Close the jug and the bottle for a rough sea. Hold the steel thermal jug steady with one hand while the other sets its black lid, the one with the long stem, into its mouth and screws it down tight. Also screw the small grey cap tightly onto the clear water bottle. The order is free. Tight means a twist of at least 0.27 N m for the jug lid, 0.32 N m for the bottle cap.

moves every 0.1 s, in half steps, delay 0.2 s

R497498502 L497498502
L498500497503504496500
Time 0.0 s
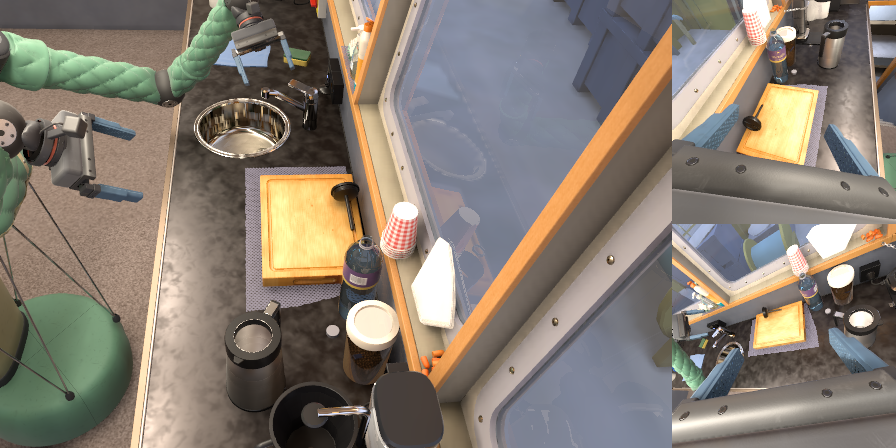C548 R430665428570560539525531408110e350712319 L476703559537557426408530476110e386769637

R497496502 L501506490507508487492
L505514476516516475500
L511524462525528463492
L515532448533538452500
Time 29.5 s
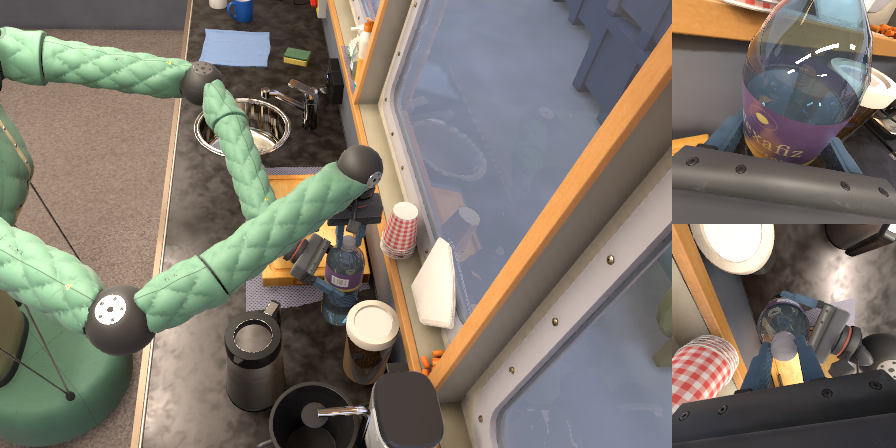C548 R526735450500600500400500506032e423707381 L530767448587534464462499408082e425722579

hold
hold
hold
hold
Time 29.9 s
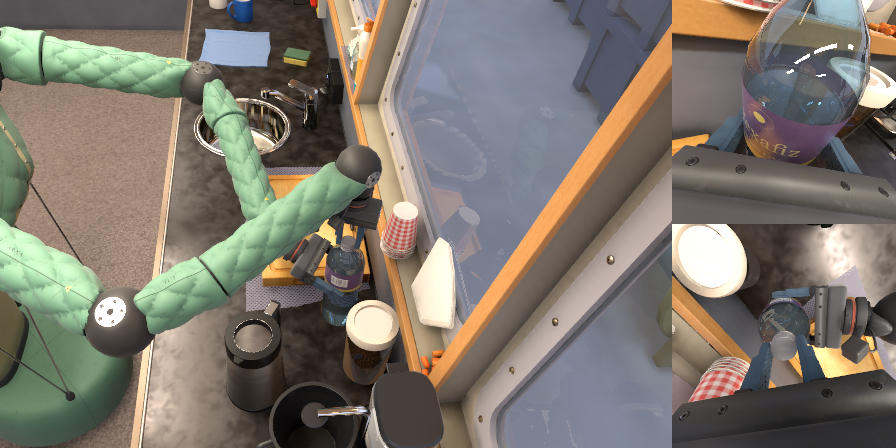C548 R526735450500600500403500525031e423707381 L530767448587534464462500407082e425722579

R498494501500504500517 L497496504500496500528
hold
R497496502
hold
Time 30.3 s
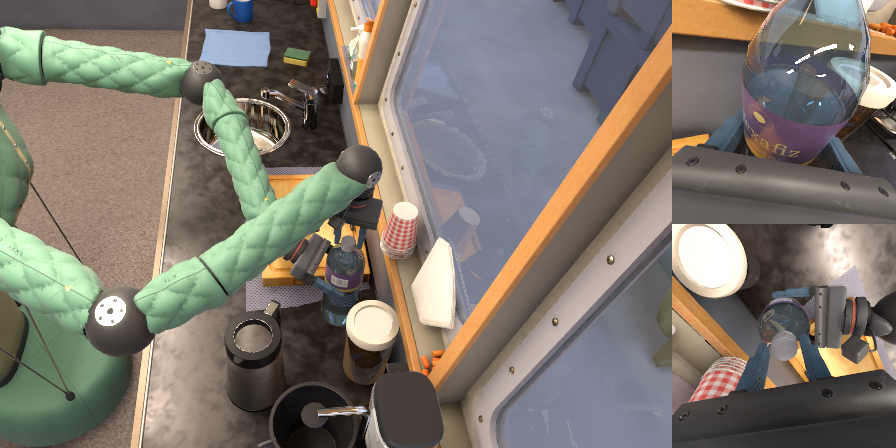C548 R526734450500600500403500526048e423707381 L530767448587534465463500407103e425721579

R499496503 L497498502
R499488503 L491496505
R497476502500498500503 L482490508
R491460500501492497500 L467484514
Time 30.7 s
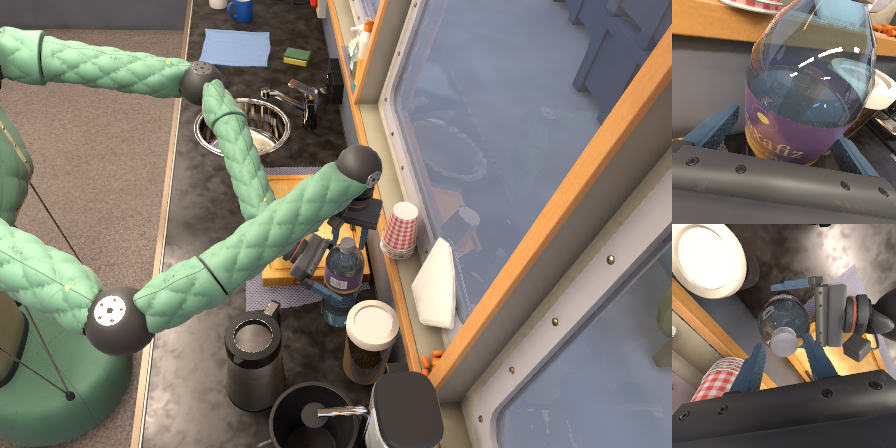C548 R526734450500600500404500527048e423707381 L529767448588534466464500407110e425722579

R487450498500484496513 L453478519499500498497
R480446493499466494500 L447478528498498501500
R471448489497448490515 L448480538495496507500
R463452484495430487500 L460490552486490517500
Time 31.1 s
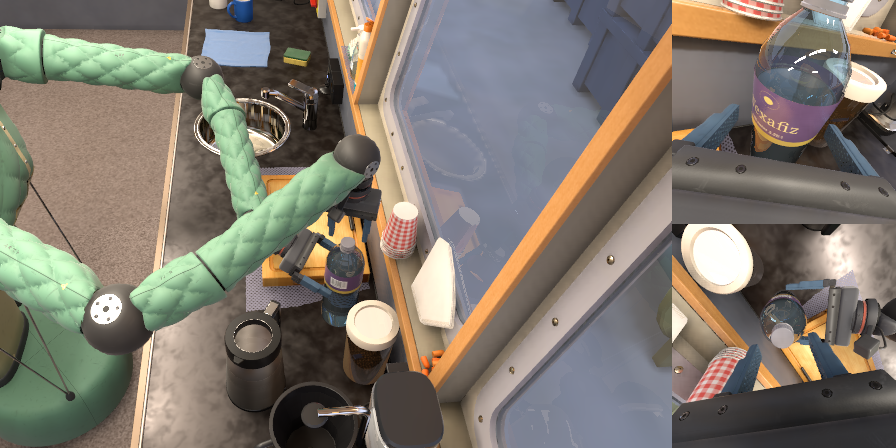C548 R524725449503600500401503513061e422703379 L521763452588534466465499407110e424721586

R457458481491416484514 L475500569479482523466
R453460478488410484500 L493512586470472533500
R452462479485410485508 L507516595462462539464
R452460479482408485500 L517518600458454544500
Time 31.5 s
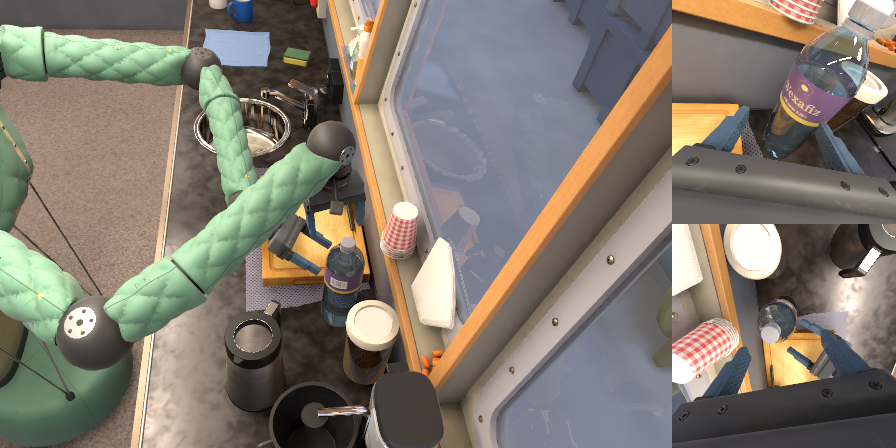C548 R516717445514599499411512456090e415700368 L515763466585544472478480404073e422723599

R453462481480410484500 L523516599458450544484
R452462479476410486500 L526512600459442541500
R451464482472410486500e468486463 L522510597460434536496e492534502
R454464482469412485500e466486464 L516508599466430528500
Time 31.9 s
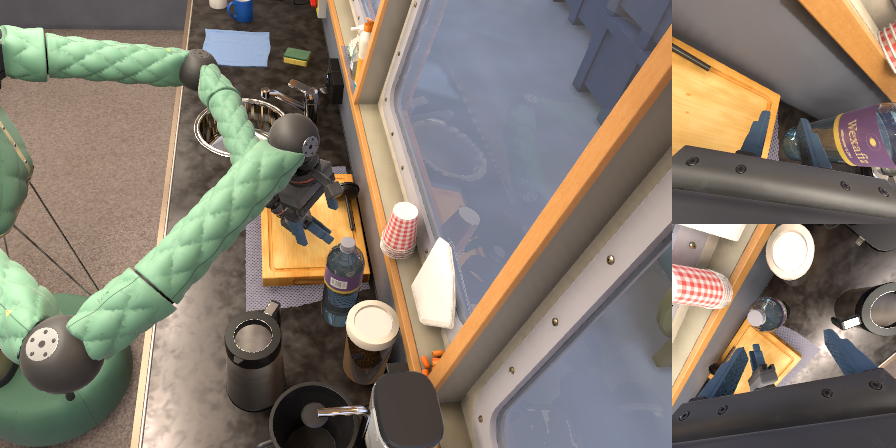C548 R506709440527596498460509409098e406698357 L520767487576563485524451416036e418731607

R454464482466412485503e463486463 L510510604470426524500
R452464483464414486500 L508514604473424517500
R454464484463418487500 L508516601477426513500
R457468485462424489500 L509518594482434508500
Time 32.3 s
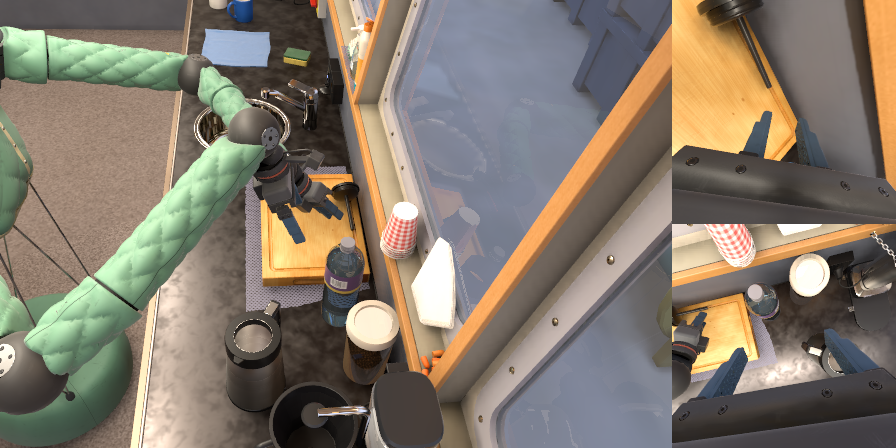C548 R496702436540592496523486404101e397694347 L523770508566575506569443455032e415737609

R463472487466436492500 L507516578487444505500
R473478492476454493500 L504514557492460502500
R482484496484472495500 L502506536497474499500
R490492499492486498500 L501500518499488498500
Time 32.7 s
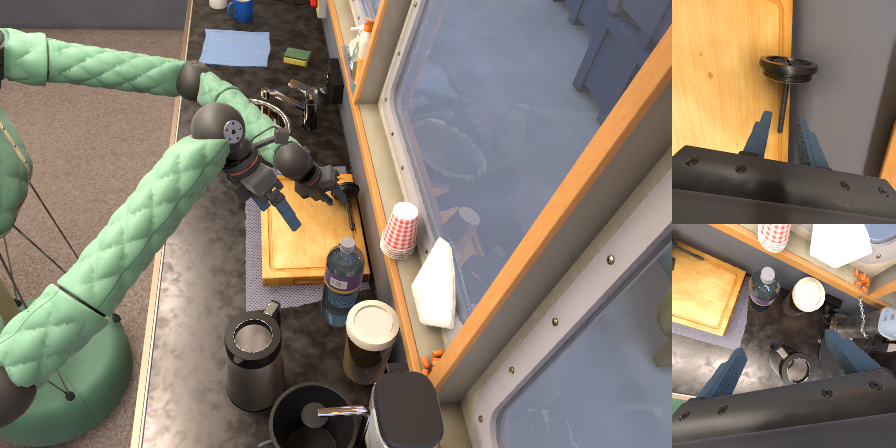C548 R489697432549587495561462431101e390692341 L525775525556580523583444493032e414742610

hold
hold
R497496502
L499498503500500500500
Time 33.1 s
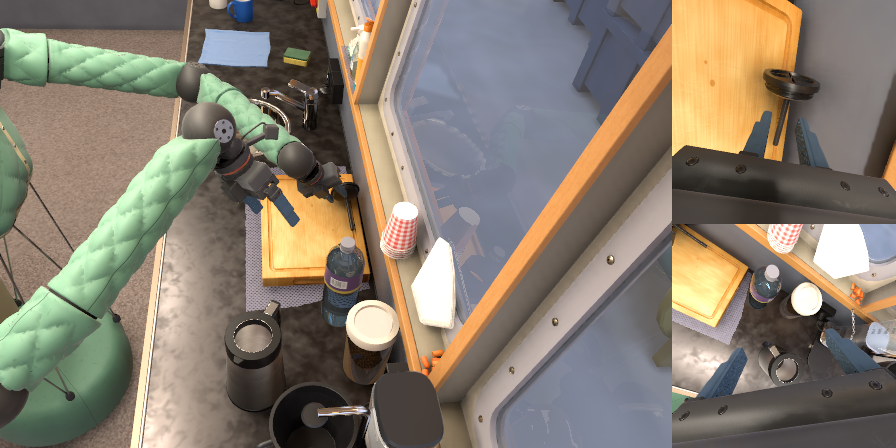C548 R488697432550587495565459436101e389692341 L525775527555580526583444498032e413743610

L505506504
L511516508500500500495
L522528511
L530538513499500498494e506508474
L530540513
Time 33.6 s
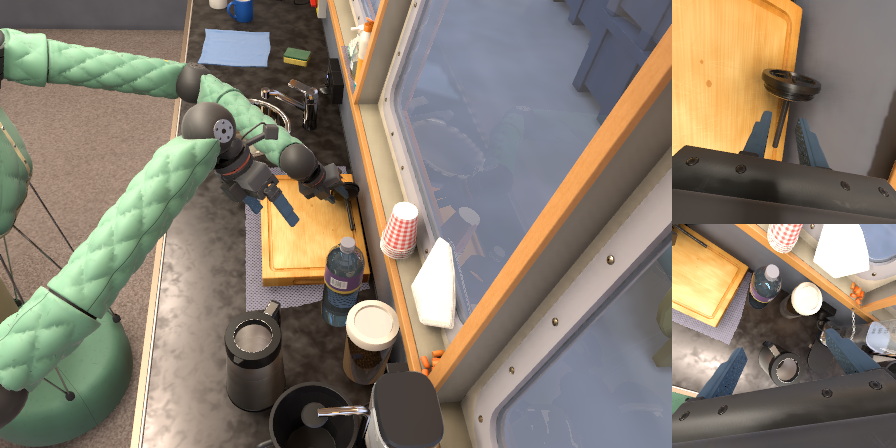C548 R488696432550587495565459436101e389692341 L527778528555580526583444498032e414744609

L524532514
L515520510498500501500
L508512507498500501497
L505504504
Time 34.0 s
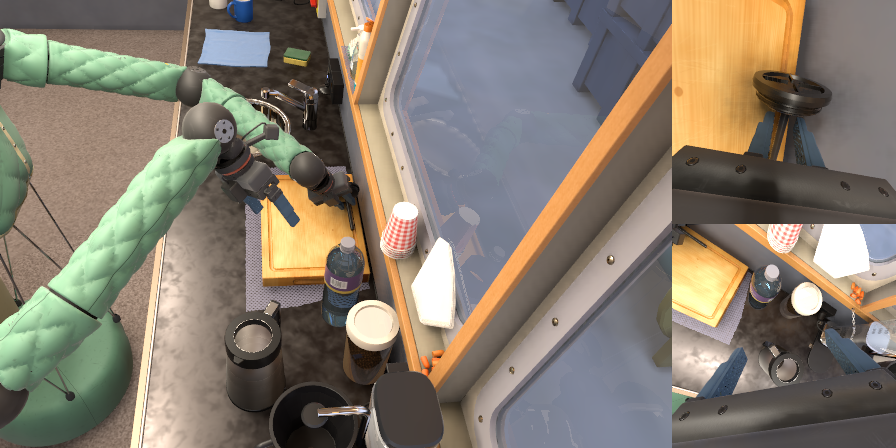C548 R488697432550587495565459436101e389692341 L534786530555580525583444498026e414745607

L502502503500500500477
L499498503
hold
hold
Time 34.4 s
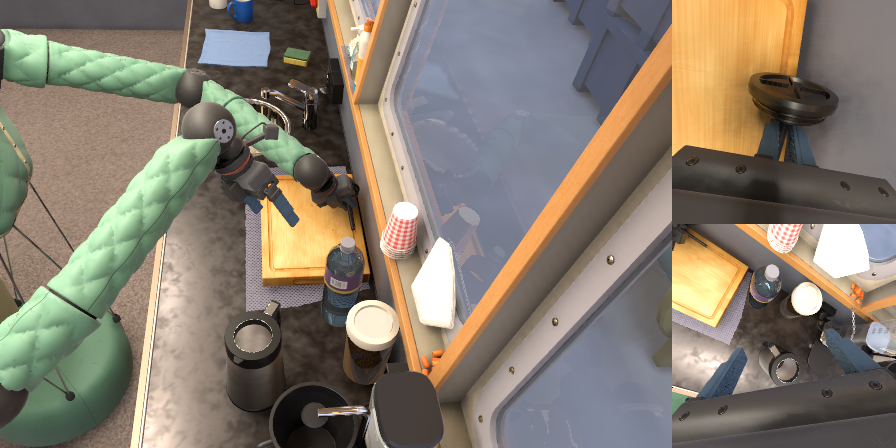C548 R488696432550587495565459436101e388692340 L535788531554580525583444499010e414746606

L497494502
L493486499
L490474499
L483456494502504499500
L475440489503508498500
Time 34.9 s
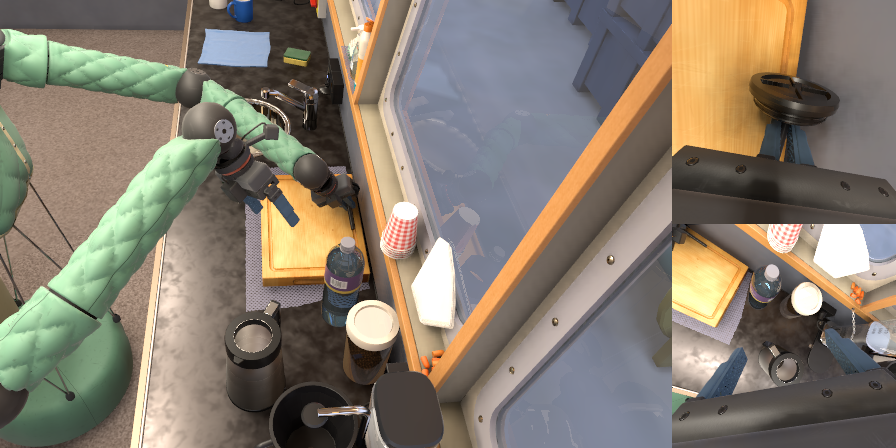C548 R488697432550587495565459436101e389692341 L534787531555580525583444499010e414745607

L465430478504522495500
R497496504 L455426468509540492500
R497498511496492500500 L449430458517558486500
R498500517488480500500 L445436446523572480500e491466549
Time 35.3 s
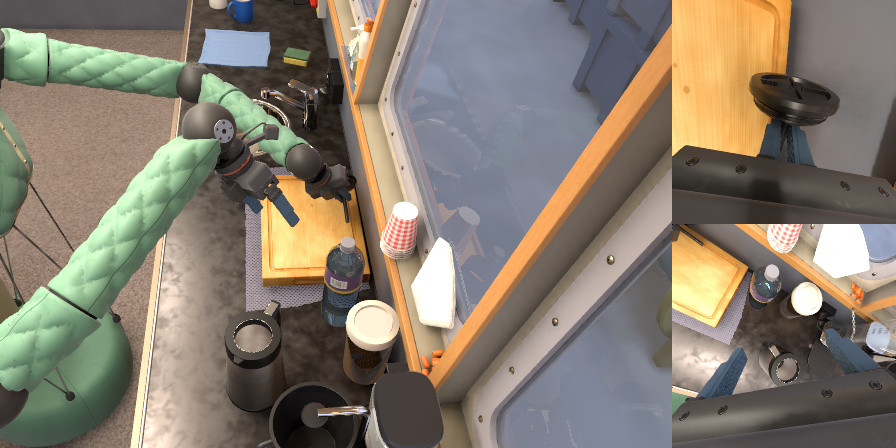C548 R488697432550587496565459436101e389692341 L529774527559578521581442487010e413740613

R499506531481464499500 L447444434529578474500
R500510541474452499500 L454446422534580470500
R499516551468438500500 L458450413539580462500
R497518559464428502500e526496522 L465452412539576460500
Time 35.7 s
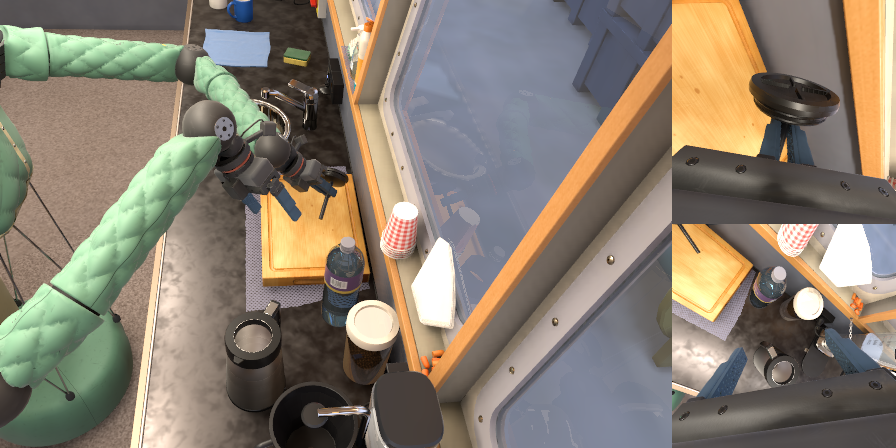C548 R488698436551586496576453454101e391692342 L518762514576565499551439440010e411732624

R490520565468422504500 L463452409541574454500
R484518562475422509500 L463450413540570452500
R476522564481420515500 L460450417540568448500
R473524563487420518500 L456450421539566444500
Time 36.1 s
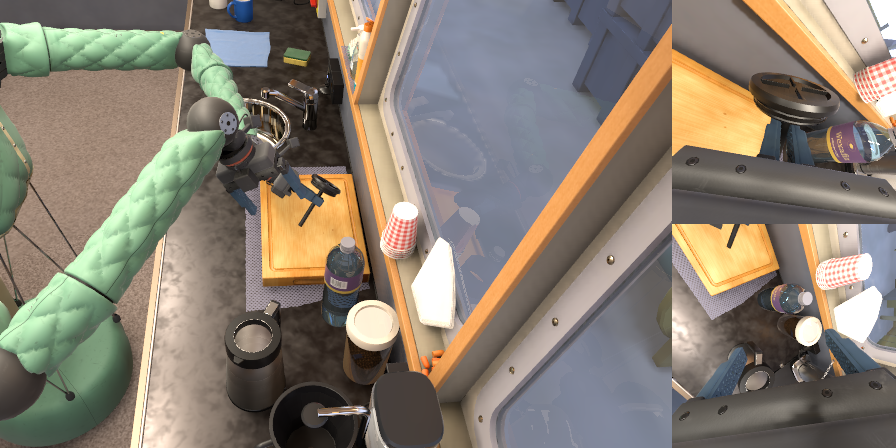C548 R488703449549587503586451511101e395691346 L510752495584544470492456411010e411723627

R477530557494430515500 L450450423538562437500
R483532548499442510500 L445450426536556434500
R492530534499462507500 L446456436529546438500
R498528524500480504500 L453462448523536443500
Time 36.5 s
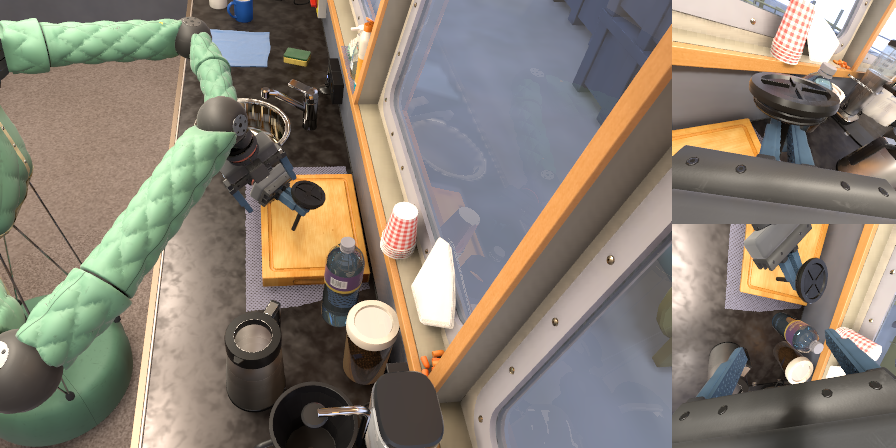C548 R483709461534592519572462559101e399694350 L501742478578522442441498419010e412716627

R501522513500492500500 L463472463515526457500
R499514507 L475478475509516472500
R498506505500500500500 L487488489503508485500
R497500504 L494494497
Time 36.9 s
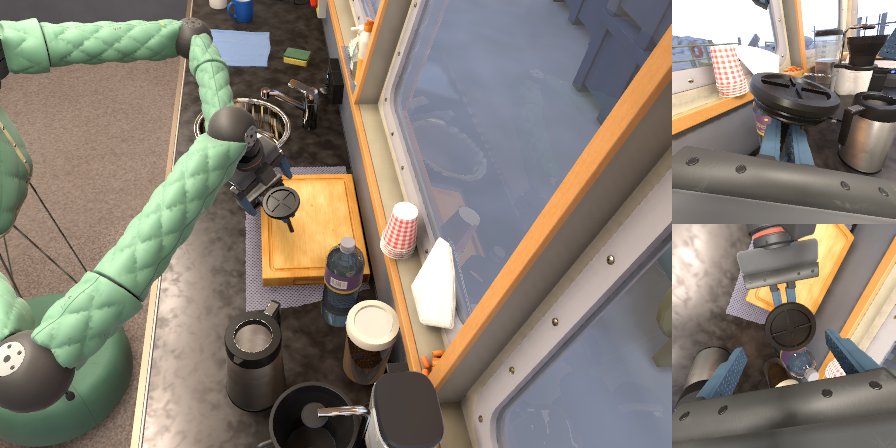C548 R483715465529593523563464569101e400697351 L492735468568506427429533437010e412718626

hold
L497494502500500500500
L497496502
hold
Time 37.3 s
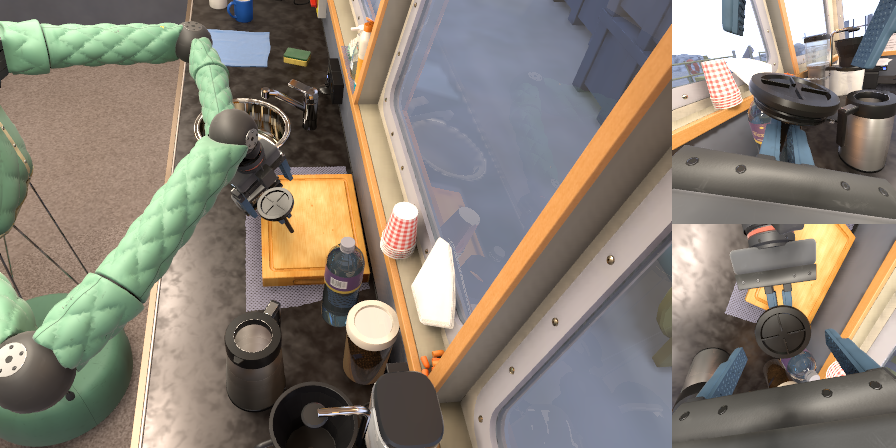C548 R483716465529593523563464568101e401697351 L492735467566504425430536439010e412720626

hold
L499496503
R498498501
hold
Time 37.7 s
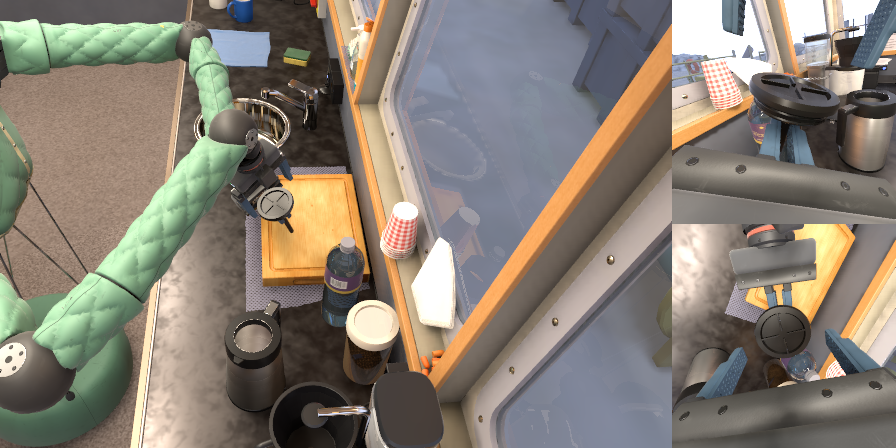C548 R483716465529593523563464568101e401697351 L492735467566504425430537439010e412719626

hold
hold
R498506505499500498497e507500508
R502516508497500499495
R506524510
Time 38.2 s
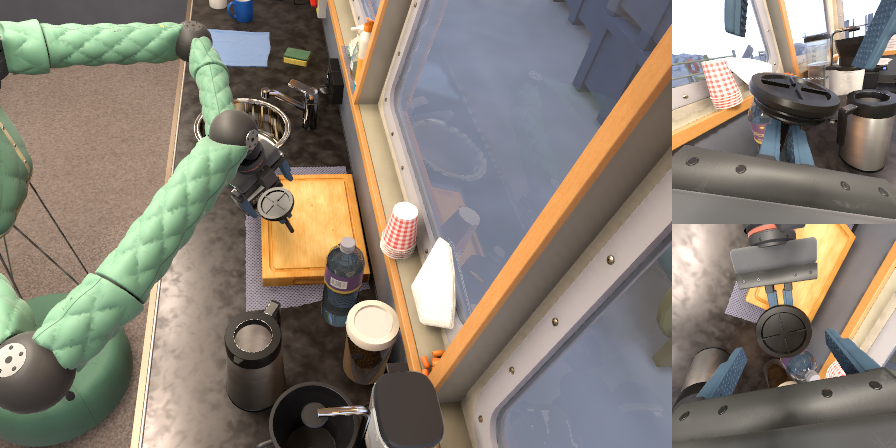C548 R484716465529593523563464568101e400697351 L492735467566504425430537439010e412720626

R507524512
R503522510499502498500
R500512504
R499506503
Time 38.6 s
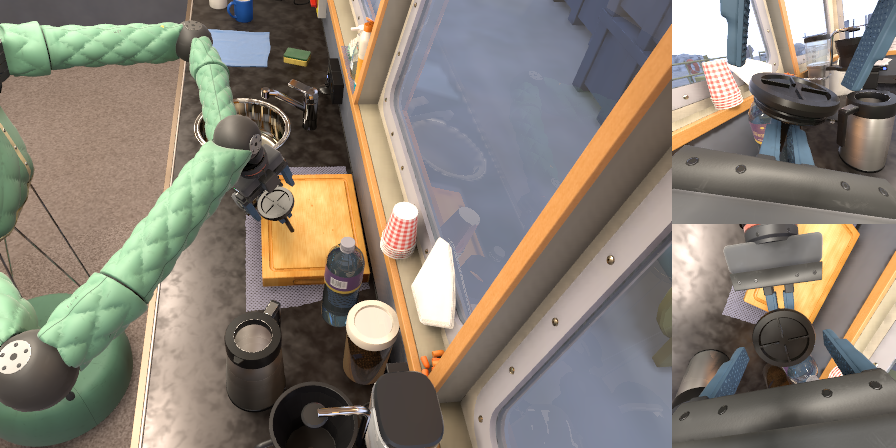C548 R485722467529593522563464569096e402698352 L492735467566504425430537439010e412719626

R499500503500500500497
R497498504500500500497
R497498504500500500497
R497498502500500500460
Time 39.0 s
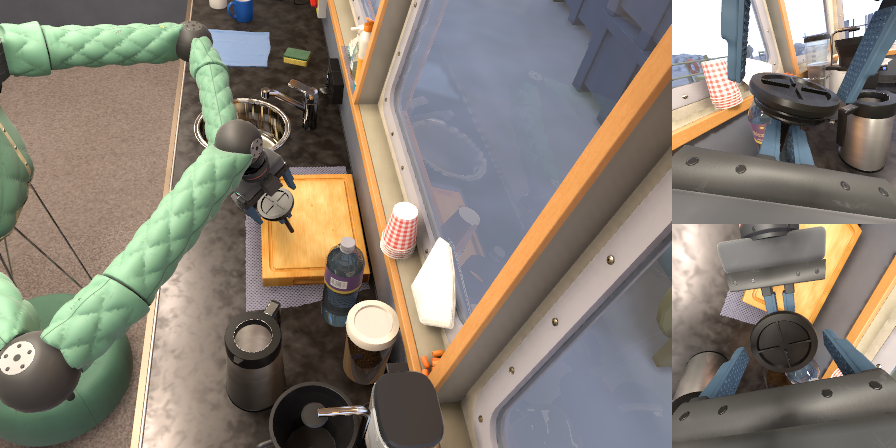C548 R486724467529593521564464568095e402699352 L492735467566504425430537439010e412719626

R498496501500500500460
R497496502500500500490
R497496502500500500490
R497496502500500500490 L497496504500500500526
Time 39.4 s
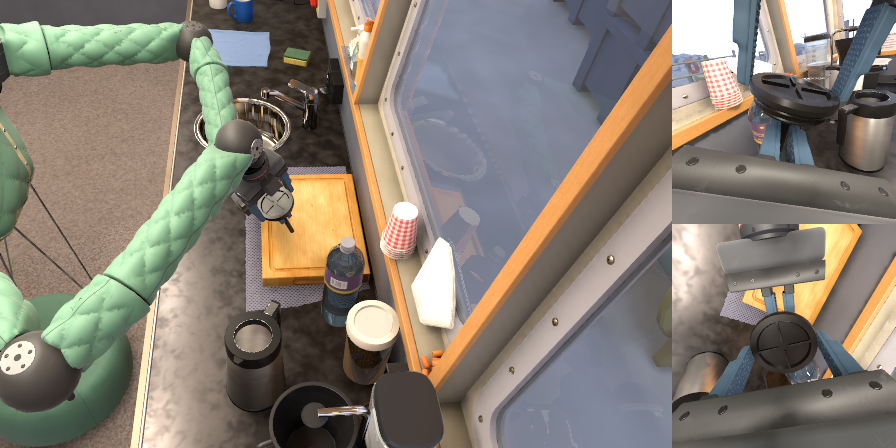C548 R486724467529593521564464568080e402699352 L492735467566504425430537439010e412719626

hold
hold
hold
L495496503
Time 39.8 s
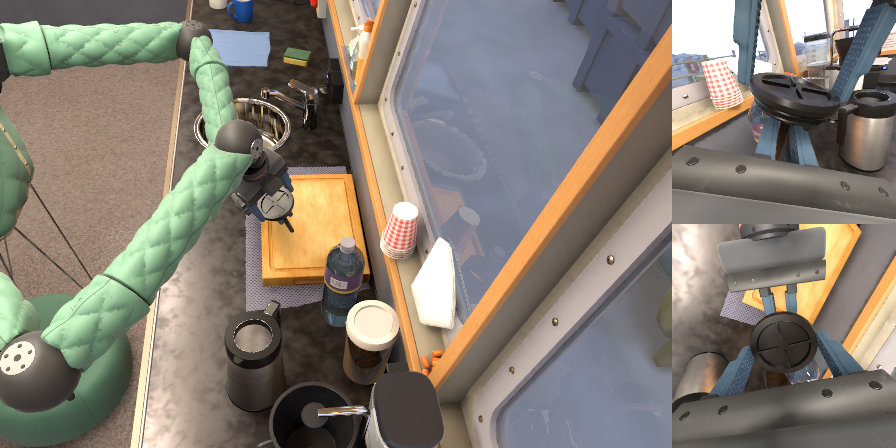C548 R486724467529593522564464568080e402699352 L492735467566504425429537439035e412719626

L491496508
L484496516
R496490500 L476496523500498500500
R492482498 L471500521499496503497
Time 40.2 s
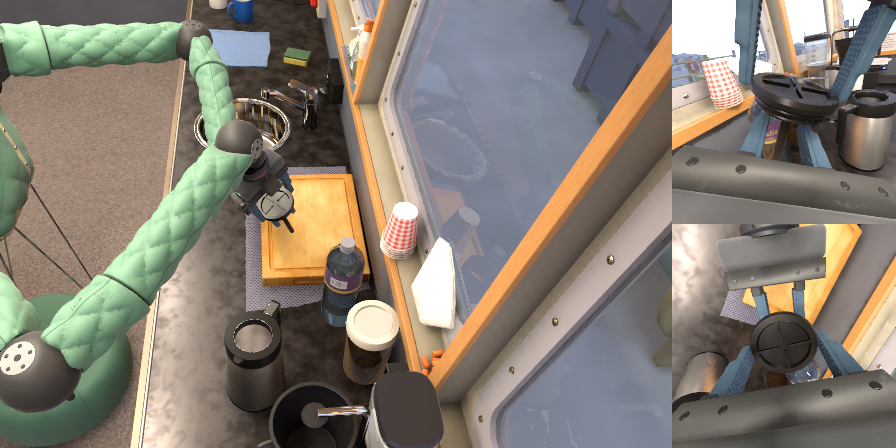C548 R486724467529593522564464568080e402699352 L491735468566504425429537439036e411719628

R490472487498500501500 L469504501498492508500
R489468472495502503500 L473510481497488511500
R490462449491504505500 L478520453495484516496
R489458431491506508500 L481530433494478522495
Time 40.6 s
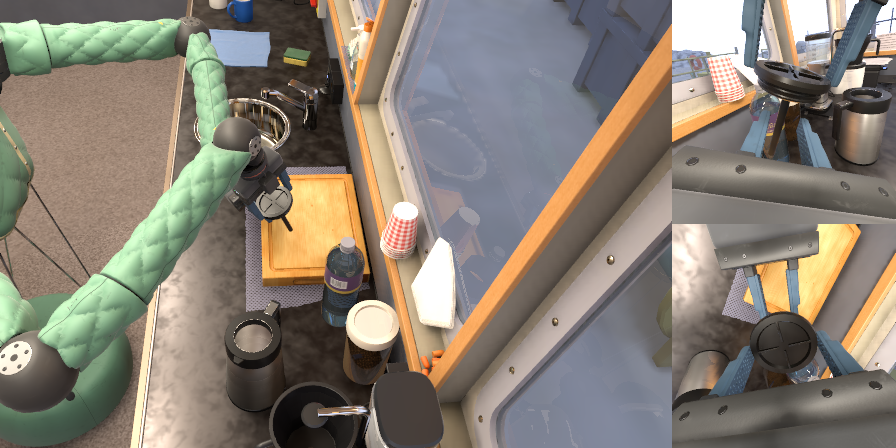C548 R484720465529594521564465568080e400697351 L485736470569506428431533436033e411718628

R491458414487508510500 L479538425493476524500
R491458402485510511500e478476480 L473544423493474524500
R489462398485510513500 L471546427495474524500
R489466398485510513500 L469546428496474525500
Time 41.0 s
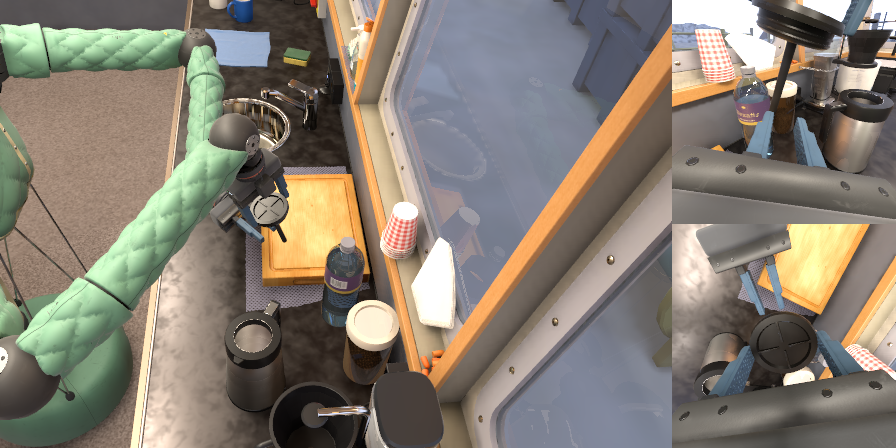C548 R483713448524596512569475568080e394693345 L481743455578515439437519425028e418723610

R489478398487510514500 L469552428496474525500
R489486398492510514500 L473550428498476524500
R487500399494510515500 L480546436498480522500
R487506404497508515500 L485540449498484517500
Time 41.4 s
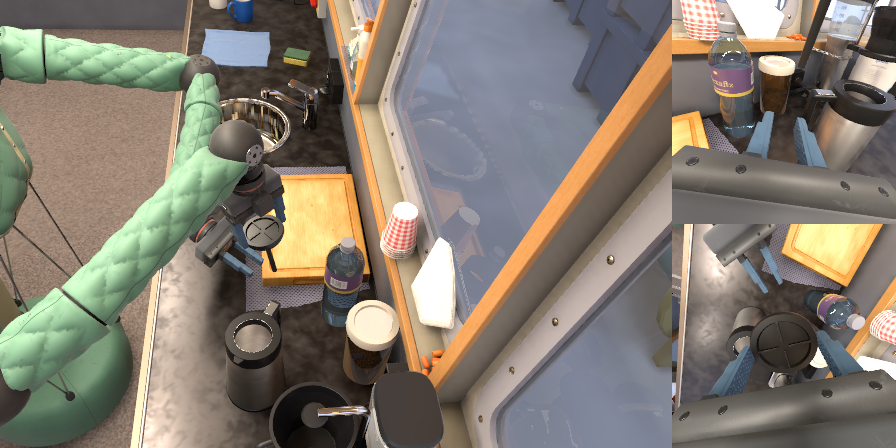C548 R481707426515599501576488564080e387691339 L475754440584528454450506414028e422731588

R487510416500508516500e473504481 L489528465499488510500
R489508431501506513500e481506486 L493516479498492505500
R490504453499504507500e488510491 L494506494499496503500
R494502469498504505500
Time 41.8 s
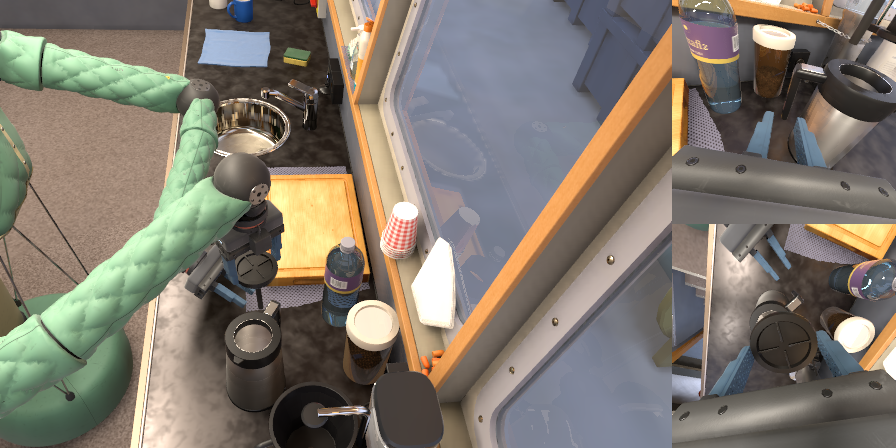C548 R479710406503600500580497559080e380692334 L473763429585537462459501409028e422737575

R495500487499502503500
hold
hold
L498496501
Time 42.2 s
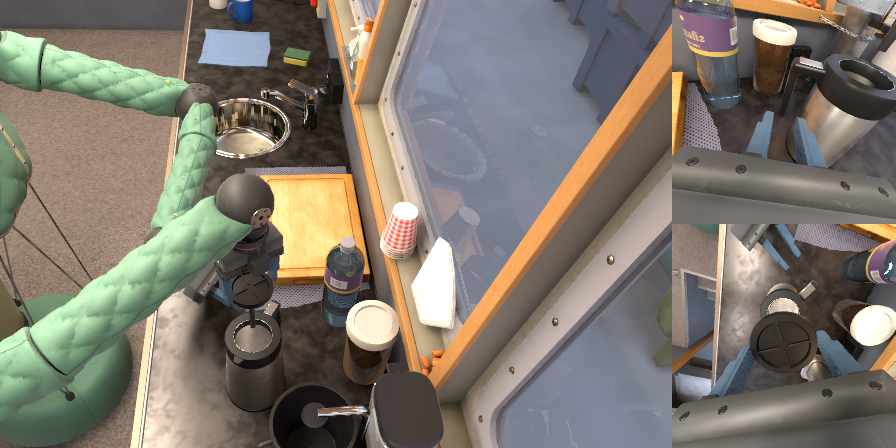C548 R478711400500600500582500558080e378692333 L473764428585537463460500408028e422737575

R497496502 L498496501
hold
L503498498
L513502495
L526508490
L539512483
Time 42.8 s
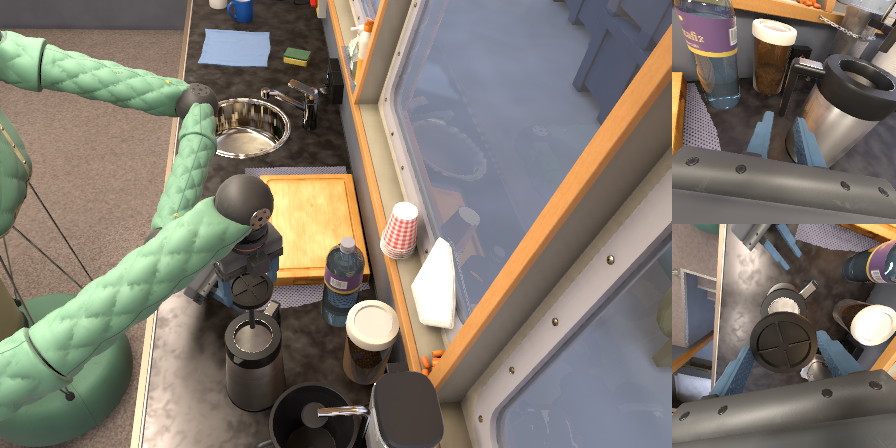C548 R478711400500600500582500558080e378692333 L474764428585537463460500408028e422737574

L546514479
L546514479
L541512484
R497494504 L536510487
